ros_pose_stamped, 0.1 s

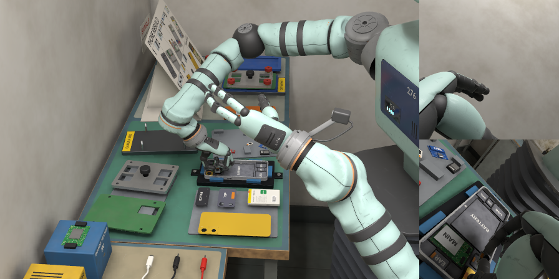R 438 -259 28, -1 -3 -100, -94 34 0, 4, tips 14 26 91, 16 48 92, 6 37 54. L 483 127 453, 16 -97 17, -89 -22 -39, 81, tips 13 10 103, 18 -89 104, 3 -89 105. Base. Camera 684 901 872, -16 -83 -53, -98 22 -4
right_pose: {position: {x: 0.4379, y: -0.2590, z: 0.0280}, orientation: {x: 0.576, y: -0.817, z: 0.009, w: 0.010}}
right_gripper: {position: 0.0040}
right_thumb: {thumb_x: 0.0143, thumb_y: 0.0261, thumb_z: 0.0905}
right_index: {index_x: 0.0158, index_y: 0.0484, index_z: 0.0917}
right_middle: {middle_x: 0.0057, middle_y: 0.0370, middle_z: 0.0541}
left_pose: {position: {x: 0.4827, y: 0.1272, z: 0.4528}, orientation: {x: 0.395, y: -0.507, z: 0.672, w: 0.367}}
left_gripper: {position: 0.0806}
left_thumb: {thumb_x: 0.0127, thumb_y: 0.0103, thumb_z: 0.1033}
left_index: {index_x: 0.0178, index_y: -0.0890, index_z: 0.1043}
left_middle: {middle_x: 0.0034, middle_y: -0.0895, middle_z: 0.1053}
base: {forward: 0.0000, left: 0.0000, turn_left: 0.000}

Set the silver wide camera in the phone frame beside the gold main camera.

right_pose: {position: {x: 0.4372, y: -0.2588, z: 0.0193}, orientation: {x: 0.573, y: -0.819, z: 0.013, w: 0.018}}
right_gripper: {position: 0.0006}
right_thumb: {thumb_x: 0.0155, thumb_y: 0.0300, thumb_z: 0.0891}
right_index: {index_x: 0.0163, index_y: 0.0448, index_z: 0.0901}
right_middle: {middle_x: 0.0057, middle_y: 0.0371, middle_z: 0.0540}
left_pose: {position: {x: 0.4824, y: 0.1273, z: 0.4521}, orientation: {x: 0.396, y: -0.507, z: 0.672, w: 0.367}}
base: {forward: -0.0002, left: -0.0001, turn_left: 0.000}
